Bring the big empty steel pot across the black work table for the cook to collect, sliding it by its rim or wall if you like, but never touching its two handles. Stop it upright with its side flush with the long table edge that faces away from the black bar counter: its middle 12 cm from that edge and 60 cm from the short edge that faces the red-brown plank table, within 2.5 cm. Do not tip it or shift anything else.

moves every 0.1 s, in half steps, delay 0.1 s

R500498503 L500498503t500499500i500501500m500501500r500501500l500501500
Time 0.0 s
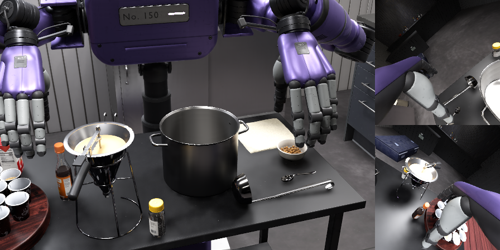C529 R391660546500600500516500401168t526482716i537682718m507683719r478684713l451681680e282638621 L568654541500600500484500599168t526519716i537318718m507317719r478316713l451319680e643633651

R500498503 L494496505t500491501i500509501m500509500r500509500l500507504
L485490509t500488501i500514501m500512500r500512500l500508504
L469480517500496503500t500484501i500514500m500512500r500512500
L450472525501492506500t500487500i500512500m500512500r500512500l501507503
L433468531499490507500t500487500i500512500m500512500r500512500l500508504
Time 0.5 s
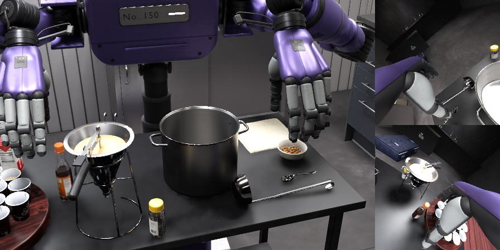C529 R391660546499600500516500401168t526482716i537682718m507683719r478684713l451681680e282638621 L562651544497600500481499598141t527501718i537335719m507332719r478331713l452333687e641632649

L419466536501488508500t500487500i500513500m500512500r500512500l499513504e463470459
L412466541504486511500t500486500i500512500m500512500r500512500l499512503e468450463
L411468542503484512500t500488500i500512500m500512500r500512500l500510502e471432469
L410476541503482515500t500489500i500512500m500512500r500512500l500513500e476432476
L411478542502482517500t500490500i500512500m500512500r500512500l500512500e478436480
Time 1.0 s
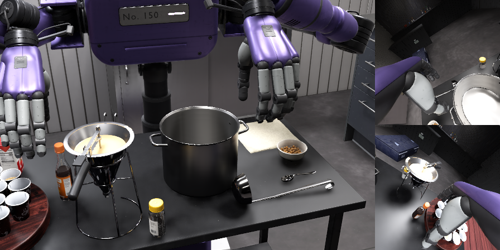C529 R391660546500600500516500401168t526482716i537682718m507683719r478684713l451681680e282638621 L538644554487599499465497594102t527482718i537355719m507351719r478351713l452351691e634617642

L409486546501482518500t500490500i500512500m500512500r500512500l500511500e472448478
L407486544499482517500t500491500i500512500m500512500r500512500l500512500e467446477
L409490546499482517500t500491500i500512500m500512500r500512500l500512500e463440479
L408494547499482517500t500491500i500511500m500512500r500512500l500510500e457452474
L409502546501482516500t500491500i500505500m500511500r500511500e454460472
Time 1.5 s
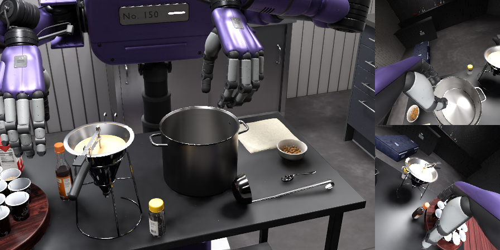C529 R391661546499600500516500401168t526481716i537682718m507683719r478684713l451681680e282639621 L512642565472596492448492585069t527467718i536374719m507370719r478370713l452371691e626600636

L407502544501482516500t500491500i500504500m500505500r500505500e446464468
L408506547499484514500t500497500m500504500r500503500l500501500e440472466
L412514545499488512500t499497500e441464472
L423520537498490509500t500498500i500502500e447474474
L437524532501494506500t500490498i500506499m500503499
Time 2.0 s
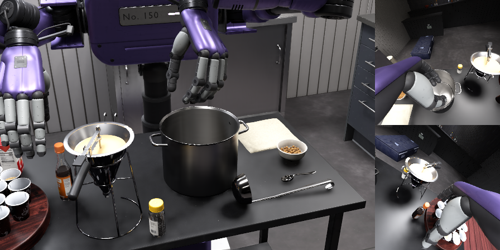C529 R391660546499600500516500401168t526481716i537682718m507683719r478684713l451681680e282638621 L488645575463591483436488576055t526460718i536378719m507378719r478377713l452373691e610587629

L456524524502498504500t500497500i500502500m500501500
L476518512502500504500t500501500i500498500m500499500
L489508507
R500496503
hold
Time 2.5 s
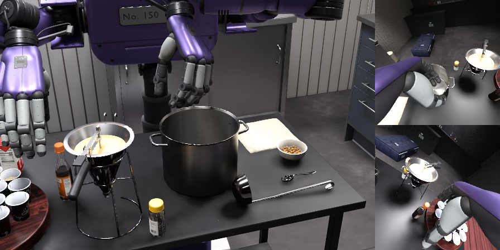C529 R391660546500600500516500401168t526481716i537682718m507683719r478684713l451681680e282638621 L481649578461590482435487575054t526458717i536378719m507378719r478377713l452373691e604589625

hold
hold
hold
hold
L499496504
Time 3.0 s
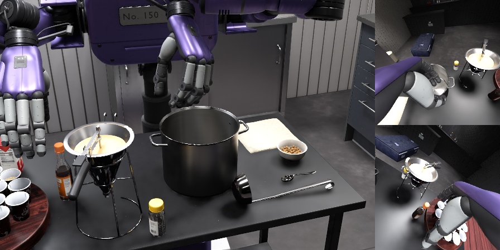C529 R391660546500600500516500401168t526481716i537682718m507683719r478684713l451681680e282638621 L481649578461590483435486575054t526458717i536378719m507378719r478377713l452373691e604589625

hold
hold
L499500504m500501500r500501500
L499508504t500496500i500504500m500505500r500505500l500505500
L499520504
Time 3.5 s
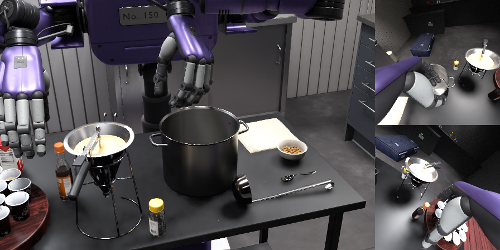C529 R391660546500600500516500401168t526481716i537682718m507683719r478684713l451681680e282638621 L481650579461590483435486575053t526458717i536379719m507379719r478378713l452374691e604589625

L499538504t500496500i500504500m500505500r500505500l500505500
L501554506500498500500t500497500i500504500m500505500r500505500l500505500e508540493
L501564506t500497500i500504500m500505500r500505500l500505500e508544493
L498564506t500497500i500504500m500505500r500505500l500505500e506548492
L499558504t499497500i500504500m500505500r500505500l500505500e508546493
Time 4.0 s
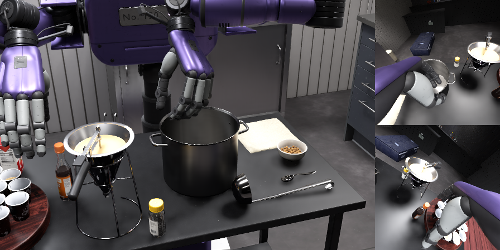C529 R391661546500600500516500401168t526481716i537682718m507683719r478684713l451681680e282639621 L481665579461590483435486575039t527452717i536386719m507387719r478387713l452383691e605597623

L500546503t499496500i500504500m500505500r500505500l500505500
L499532504i500504500m500505500r500505500l500505500
L499518502t500496500i500505500m500505500r500505500l500505500
Lt500496500i500505500m500505500r500505500l500505500
L499500504t500496500i500505500m500505500r500505500l500505500
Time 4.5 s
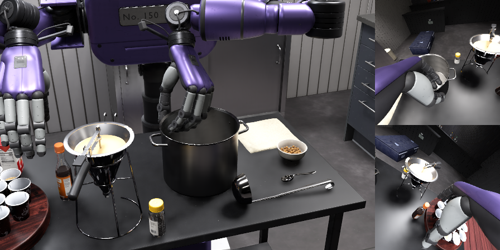C529 R391660546500600500516500401168t526481716i537682718m507683719r478684713l451681680e282639621 L481673579461590483435486574026t526447717i536393719m507395719r478394713l452391691e605602622

Lt500496500i500505500m500505500r500505500l500505500
Lt500496500i500505500m500505500r500505500l500505500
Lt500496500i500505500m500505500r500505500l500505500
L499498502t500496500i500505500m500505500r500505500l500506500
Lt500496500i500505500m500505500r500505500l500506500
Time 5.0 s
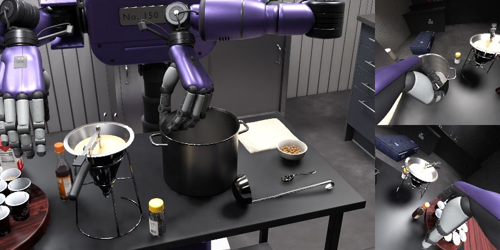C529 R391660546500600500516500401168t526481716i537682718m507683719r478684713l451681680e282639621 L481673579461590483435486574013t526440717i536400719m507403719r478402713l452399691e605602622

Lt500496500i500505500m500505500r500505500l500506500
Lt500496500i500501500m500504500r500504500
Lt500495500
Lt500495500
Lt500495500
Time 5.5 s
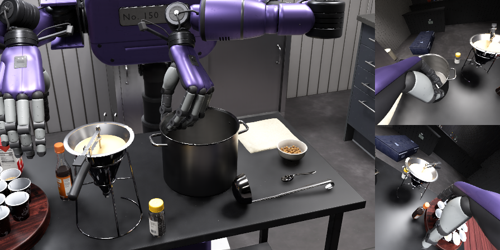C529 R391660546500600500516500401168t526481716i537682718m507683719r478684713l451681680e282639621 L481673579461590483435486575003t527435718i536402720m507408719r478408713l452404692e605602622

Lt500493498i500506498m500502499r500503500l500502499
Lt501481493i500513495m500505497
Lt503470488i499519493m500508496l501503499
Lt503468487i499519493m500508496
Lr500504498
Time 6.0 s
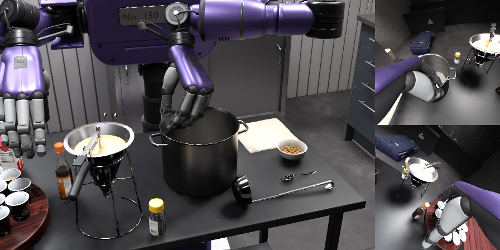C529 R390660546500600500516500401168t526481716i537682718m507683719r478684713l451681680e282639621 L481673579461591482435487575000t527432717i537404719m507411718r478410713l452405691e604602622

L495496506
L489496511i498518493
L474496520
L455496531
L438496541e446506475
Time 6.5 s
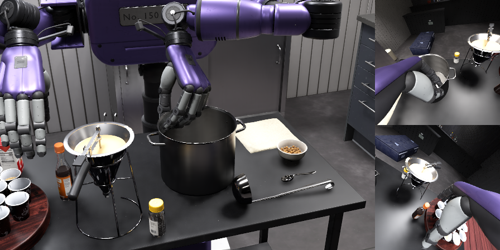C529 R391660546499600500516500401168t526481716i537682718m507683719r478684713l451681680e282639621 L477673582462591482435487574000t527431717i536403719m507410718r478411712l452405691e599602619

L426496546e432502473
L422496545e427504474
L419496546e427506476
L418496543e429490483
L417496542e431464492
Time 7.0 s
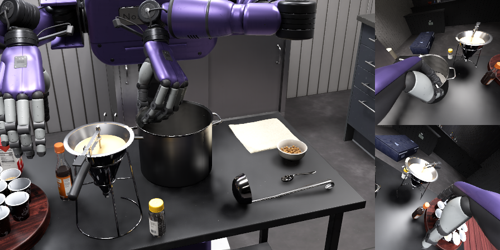C529 R391661546499600500516500401168t526481716i537682718m507683719r478684713l451681680e282639621 L457673593462591481433488574000t527431717i536403720m507411718r478411712l452405691e575598612

L412498541e432470493
L414498539i499520492r501503499l499501500e432492493
L416496536e435494495
L415496535e435468505
L412498538e437474507
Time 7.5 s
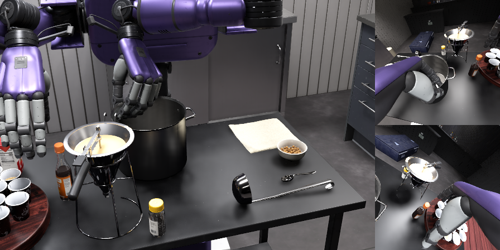C529 R391661546499600500516500401168t526481716i537682718m507683719r478684713l451681680e282638621 L436673601463591481433488573000t527431717i536402720m507411718r478412712l452407691e548587612

L412498538t502470488i499521492l501501500e440502502
L417496532e447516500
L420498529e450514502
L424498530
L428498530
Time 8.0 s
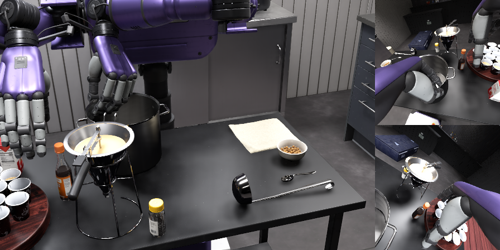C529 R391661546499600500516500401168t526481716i537682718m507683719r478684713l451681680e282639621 L414673609463591481433488573000t527431717i536403720m507411718r479412712l453407691e525585615

L443498524
L455498518e493496502
L470498512e510480503
L481498508e517482501
L489496507e525496494
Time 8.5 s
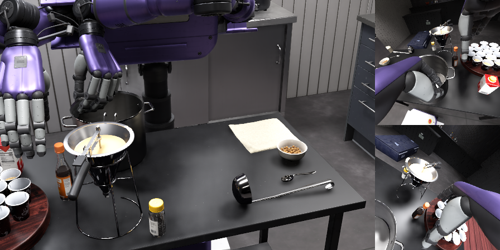C529 R391660546499600500516500401168t526481716i537682718m507683719r478684713l451681680e282638621 L404673612463591481433488573000t527431717i536402720m507411718r479413712l453407691e515580619

Le529506489
hold
hold
Lt500477492i499516494m501505498r500501499
L500492500t500492497i500505498m500502499r500501500
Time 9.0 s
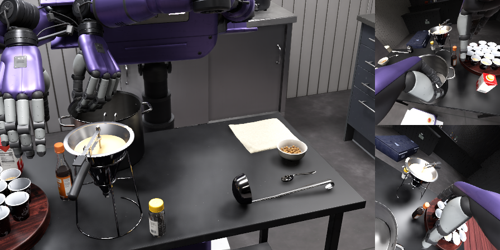C529 R390660546500600500516500401168t526481716i537682718m507683719r478684713l451681680e282638621 L403673613462591482434487574000t527432717i536403720m507411718r479413712l453407691e515580619

L503486500t500501500i500499500m500499500r500499500l500499500
L503476500t500502500i500498500m500498500r500498500l500497500
L502454501t500502500i500496500m500496500r500496500l500496500e533476500
L502436504t500501499i500495500m500495500r500495500l500495500e531440516
L503418502t500509499i500489500m500484500r501489499l500486500e534436519
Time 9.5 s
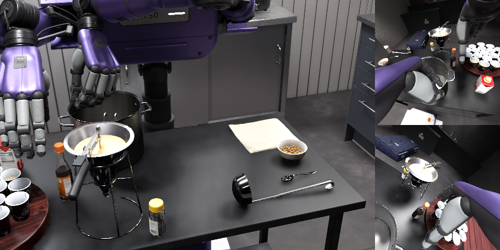C529 R390661546500600500516500401168t526481716i537682718m507683719r478684713l451681680e282639621 L403665613461590482434486574010t527439718i536398719m507407718r478409712l453403691e517572622

L502408501t499520499i500482500m500479500r500481500l499479500e535448514
L502410501t499527500i500480500m500472501r500475501l499479501e532436525
L499422504t499527501i500476500m500472501r500473502l499475501e529420538
L499442504t500525501i500474500m500471501r500470501l500475500e525438532
L500464503t500526501i500472500m500473501r500467500l499467499e522466517
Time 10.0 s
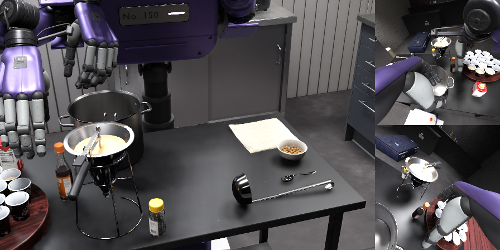C529 R390660546500600500516500401168t526481716i537682718m507683719r478684713l451681680e282638621 L404643613461591483434486574078t526472718i536367720m507368719r479373713l452368692e521551632

L499486502t500526500i500472500m500475501r500474501l500469497e519492502
Lt500527500i500474500m500473500r500474500l500473494
L500498503t501523500i500474500m500473499r500476499l500479492
Lt501517499m500474499r500476499l499482491
L500498503t500513498
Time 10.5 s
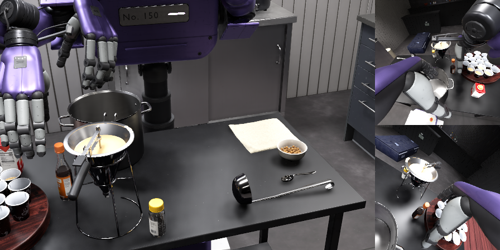C529 R391660546500600500516500401168t526481716i537682718m507683719r478684713l451681680e282639621 L404642613461591483435486574161t527511718i537322720m507324719r479329713l451326683e521548634

Li500495499r500489500
L498500503r499493500
L498500503
Ll499494497
Lr500499500
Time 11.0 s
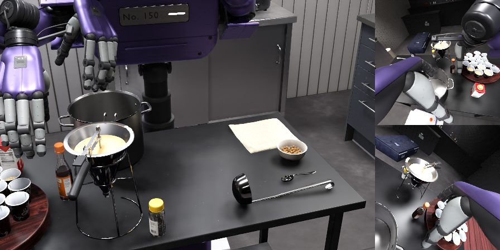C529 R391660546500600500516500401168t526481716i537682718m507683719r478684713l451681680e282639621 L403642613461591483435486574168t526519716i537319719m507317719r478316713l452324683e521549634

hold
hold
L500498503
hold
hold
